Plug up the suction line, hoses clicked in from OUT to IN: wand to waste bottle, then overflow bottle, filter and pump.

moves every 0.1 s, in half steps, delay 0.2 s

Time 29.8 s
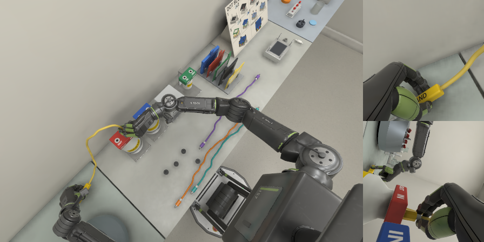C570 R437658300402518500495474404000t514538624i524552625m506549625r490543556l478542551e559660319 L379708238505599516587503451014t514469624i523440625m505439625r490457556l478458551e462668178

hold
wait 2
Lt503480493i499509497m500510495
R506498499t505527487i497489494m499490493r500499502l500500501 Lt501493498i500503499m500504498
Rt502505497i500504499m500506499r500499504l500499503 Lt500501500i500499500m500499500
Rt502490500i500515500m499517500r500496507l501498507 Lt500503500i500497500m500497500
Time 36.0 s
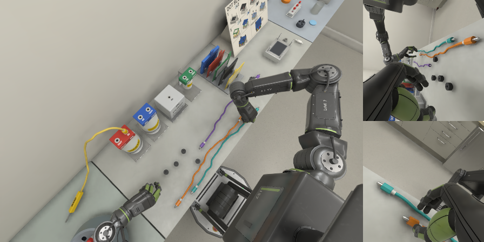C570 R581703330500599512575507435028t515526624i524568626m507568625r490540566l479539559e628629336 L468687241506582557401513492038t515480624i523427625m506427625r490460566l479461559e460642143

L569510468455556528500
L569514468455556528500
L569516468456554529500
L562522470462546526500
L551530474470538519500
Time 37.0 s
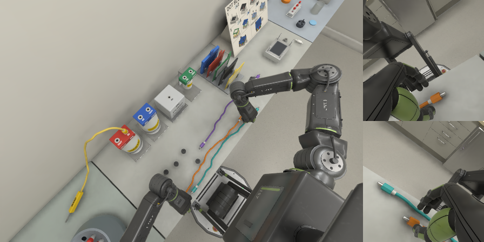C570 R581703331500599512575507435028t515526624i524568626m507568625r490540566l479539559e628629336 L494701225488599498423493563038t515480624i523427625m506427625r490460566l479461559e453645178

L500504497
hold
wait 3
R500498497 L500498497
R498500496 L498498496
hold
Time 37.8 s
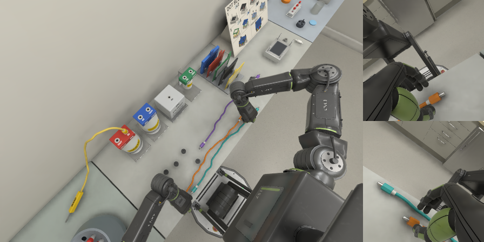C570 R581703331500599512575507435028t515526624i524568626m507568625r490540566l479539559e628629336 L494703225489599498423493563038t515480624i523427625m506427625r490460566l479461559e453646178

hold
R497504498500498500500 L501508498t500498500i500501500m500502500
R494512495498496499500 L503518500t500496500i500504500m500504500
R494522495 L503526500t500496500m500504500
R494528495500498500500 L503530500t500496500i501504500m500503500
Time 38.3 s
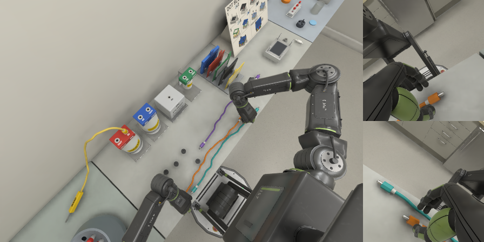C570 R580705330501599511576507436028t515526624i524568626m507568625r490540566l479539559e627630336 L494705225489599498423493563035t515478624i523428625m506429625r490460566l479461559e454647178

R497526495 L502526497t500495499i500502499m500502499r500500499
R500518497 L502520497t500499500i500501500m500501500
R501516498 L500518497t500492498i499504499m500504499l500500499
R500518497 L501518498t500501501i500500501m500500501l500500501
L501512498t500492499i500503500m500503500r500499499l500500499
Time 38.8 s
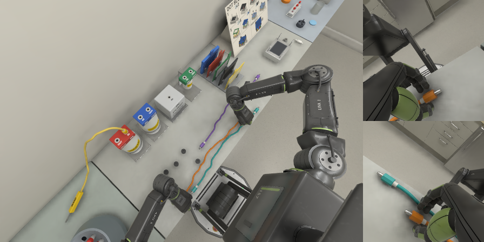C570 R579711330501599511577507436028t515526624i524568626m507568625r490540566l479539559e624632337 L494712225489599498423493563025t515473624i523433625m506433624r490460566l479461559e455650178

Lt500504501i501498501m500497502r500500501l500500501
R500504500m499500501 Lr500500501
L497504500500500500500i501497501m500495502
Li501496501
R498504499502500501500t500504500i500494500m499496501 Lt500496500i500503501m500501502
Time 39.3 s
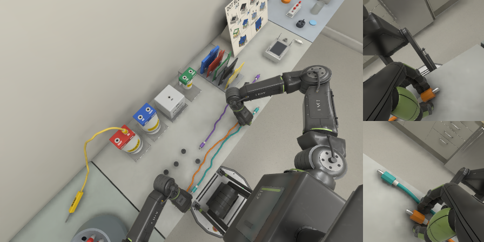C570 R580712330501599510577506437027t515526624i524568626m507568625r490540566l479539559e623632337 L494713225490599497423493563024t515473624i524434625m506435624r490460566l479461560e455651178

R499502502m500496501 L500502497
R499502507t500504500i500494500m500496500 L498502496t500495500i500505500m500503501
R498502506t499504500i500494499m500499499 L496502499502500501500t500496500i500507499m500504500
R499500502i500494500 L496500499
Rt500499500i500499500m500499500 Lt499500500i500501500m500499501
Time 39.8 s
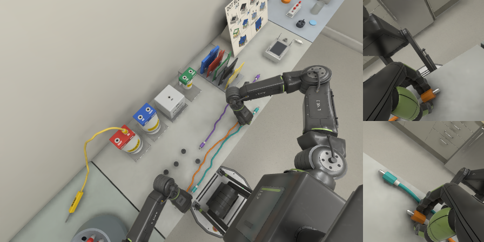C570 R579712331501599510577506437018t515530624i524561626m506564625r490540566l479539559e623632337 L494712225490599498423494564017t515470624i524438626m506438625r490460566l479461560e455651178

Rt501510497i499494498m500493499r500500498l500500499 Lt501489497i499504499m500502499r500500499l500500499
Rt502522492i498489495m499488496r500500497l501500497 Lt502478493i498509497m499507497r500500497l500500497
Rt503528489i497485494m499487494 Lt504471489i498513495m499511495l501500497
Rm499488495r500500497 Lt503474489i498514494r500500497
Rr500500497l501500498 Lt504473489i498516494m500513495r500500497l501499498
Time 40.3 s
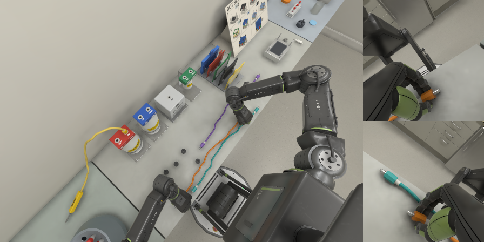C570 R579713331500599511577507437013t514532624i524559625m506561624r490540564l479539557e623632337 L494713225489599498423493563013t515467624i524439626m506439624r490460564l479461557e455651178

Rl500500498 Ll501500498
R501496498r500500497l500500498 L500498497r500500497l500500498
R501490498t504527490m500488495l500500498 L500490497i496514495r500500497l500500498
R500478497r500501497l500501498 L500480497
R497460495499500507500 L497462495507500501500r500499497l500499498
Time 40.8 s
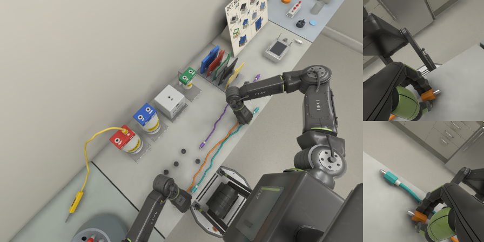C570 R579712331500599511577507437013t514532624i524560625m506561625r490540560l479539554e624632337 L494712225489599498423493563013t515467624i525440625m507439625r491460560l479460554e455650178

R492442491496502515500 L490444490516498500500
R486428486493502525500r500501498l500501498 L481430485526498500500
R478424483493502535500 L474424482534498499500m498513494r499499499l500499498
R472424483492504539500 L468422485540496498500
R466426486491506541500m499487494r499501499 L463426489541494497500
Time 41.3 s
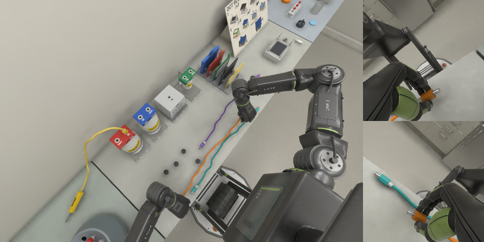C570 R576696328482598507574518435013t514533624i524560625m507561625r490541557l478541551e634628333 L490696223489598516422482560013t515467624i523440625m507439625r490459557l479459552e454642164

R459430488491508541500 L459430493541492497500r500498499
R452434490491510541500 L457434499540492498500t504476491i498513495m500511495
R446438491489512540500 L457438507540490498500t503481493i499511496m500508496
R442440493489512540500 L453440511541488497500
R437444493489514540500 L451444517541488497500
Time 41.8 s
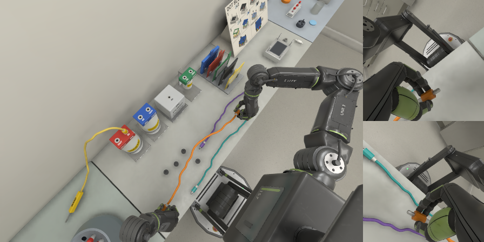C570 R562677325447585502558538427013t515533624i524560625m507561625r490542556l478541551e643626329 L479677224489585551418463543013t515468624i524440625m505440625r490457556l478458551e461633140

R431448494487514539500 L451448523541486497500t501480493m500508497
R423452491487516539500 L451452530539484495500t502479493i497512496
R416456490489518537500 L452456538538484494500t501480493
R410462485488518534500 L457462548535482494500
R405466481487518533500 L462466554533482493500
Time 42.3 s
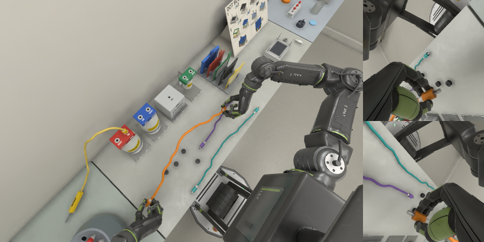C570 R541662323421561504531545416013t515533624i524560625m507561625r490542556l478541551e642626329 L465662232483562577412456516012t516467624i524440626m505440624r490457556l478459551e467630130

R401472480485520532500e460494519 L466470560533482493500t502478492i497513496m500509496
R398476478486520530500e450492522 L466474562532482492500t502480493i498512496
R396480480488520529500 L468480566530482491500t502478492i498513495
R395484478486520527500 L467484568527482491500t502475490i497515494m500511495
R394488480485520526500 L466486570527480491500t502472489i497516494m500512495e481516534
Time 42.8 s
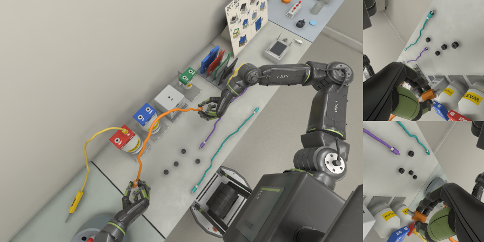C570 R513654319408538513503538408013t515533624i524560625m507561625r490542556l478541551e629625335 L455654249473538588408462488012t516467624i525440626m505441624r490457556l478458551e464633135

R394494483486520524500 L466492570527480491500e482518536
R394498486487520523500 L466496570526480490500i497516494e481524544
R394500486485520522500 L466500570524480489500t503472488e481526546
R399504489485518522500 L464502566521482489500e483530550
R409506492486516517500 L466504560519484489500
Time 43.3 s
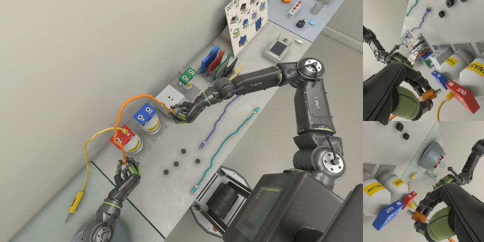C570 R483651316406520527478522405013t515532624i524560625m507561625r490542556l478541551e606625340 L444652269459520589410478463011t516467624i524440626m506441625r490457556l478459551e459639146

R420510495488516516500 L468504554517484491500
R423508498489516514500 L469508549516486490500
R427510499489514511500 L468508546515486491500
R434508499490512513500t502527489m499488495r500501500 L471506543513486493500t502474490i497516494m500511495
R453508498493510509500 L480504532509490495500t501476491i497515495m500510496
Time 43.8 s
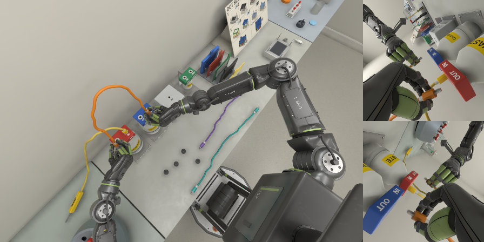C570 R460653316408511539462506408013t515532624i524560625m507561625r490542556l478541551e584625338 L433654284448511585415494448011t516466624i524440626m506441624r490457556l478459551e456648159

R471504498495506506500 L490502520507494495500t501479492i498513495m499509496
R490498497 L498498509t501479493i498513496
R500498497
hold
hold
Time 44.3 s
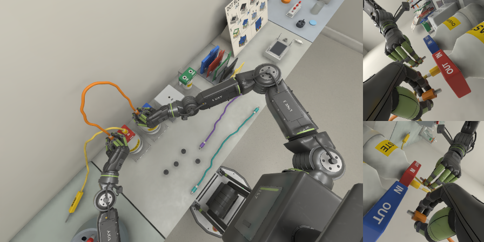C570 R452654316410509543457500410013t515532624i524560625m507561625r490543556l478541551e577628336 L429654289444509582417500444012t516467625i525440626m505442624r490457556l478458551e456652164

hold
R503498500 L503498500
hold
L504496501
hold
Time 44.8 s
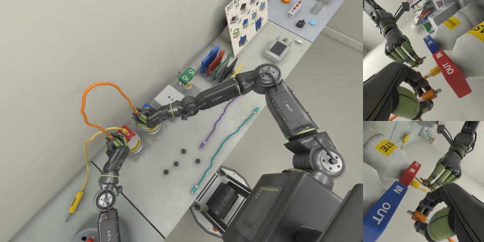C570 R452654316410509543457500410013t515532624i524560625m507561625r490543556l478541551e577628336 L429655289444509582417500444012t516467625i525440626m505442624r490457556l478459551e456652164

L504496501
hold
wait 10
Rt501527489
hold
hold
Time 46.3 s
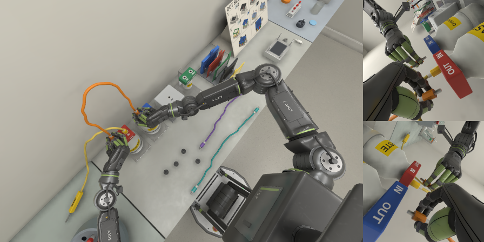C570 R452654316410509543457500410013t515533624i524560625m507561625r490543556l478541551e577628336 L429654289444509582417500444012t516467625i525440626m505442624r490457556l478459551e456651164

hold
hold
R504500498492500504500 L504500498505500497500
R505504497485500506500 L505506497509500492500
R506510499485500506500 L507512498508500493500
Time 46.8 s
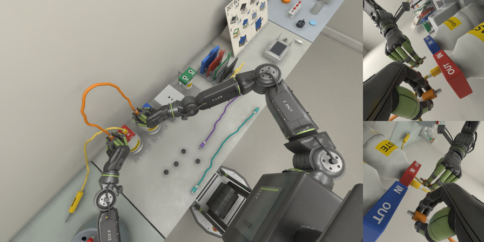C570 R453654316410509542457497410013t514533624i524560625m507561625r490543556l478541551e577630336 L429654289444508582417502444012t516467625i525440626m505442624r490457556l478459551e457653164

R506508499491500505500 L505512497507500495500
R504510501 L504514498
R504508498499500502500 L503514500
R502510497 L503514500
R502510497 L503514500
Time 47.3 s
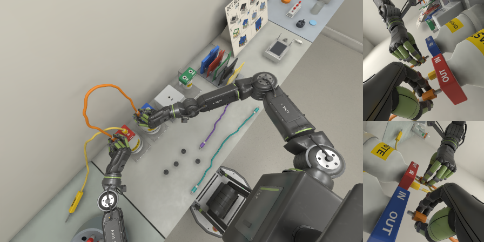C570 R453657316410509542457489410013t514533624i524560625m507561625r490543556l478541551e579641336 L430659289444507583418508444012t516467625i525440626m505442624r490457556l478459551e459660164

R502512497 L503514500
R502514497 L503514500
R501514498 L503518500t503475491i497514495m500510496
R501514498 L501522498t503472489i496516494m500511495
R501518498 Lt504470487i496517493m500513494
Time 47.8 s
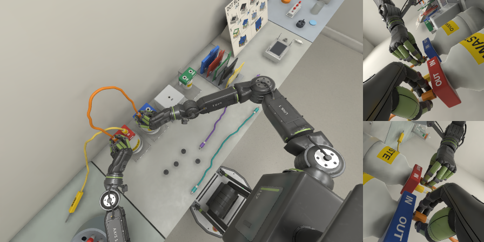C570 R453661316410508542457488410013t513533624i524560625m507561625r490543556l478541551e580646334 L430662289444506583418508444012t514467625i525441626m505442624r490457556l478459551e461663164

R501520498
Rt505526490m499486494
hold
R502508501t508526490m499486493
hold
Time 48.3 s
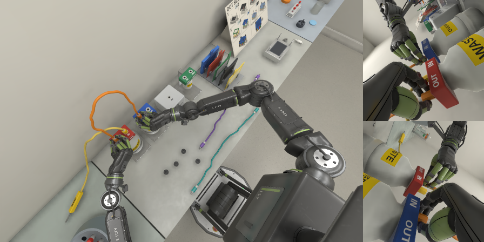C570 R453663316410508542457488410012t511533623i523559625m506562625r490543556l478541551e580650334 L430662289444506583418509444011t514467624i524440626m504441625r490457556l478459551e461663165

hold
hold
hold
R502502501t506520493i498489496m499490495 L503504500t505471488m501513494
R502494501t502507498i499496499m500496499 L501496498t504479492i498512495m501508496r500501502l500501501
R500488500497500498500t500499500i500501500m500501500 L500490500498500496500t502494497i499501498m501499499r500501504l501501503
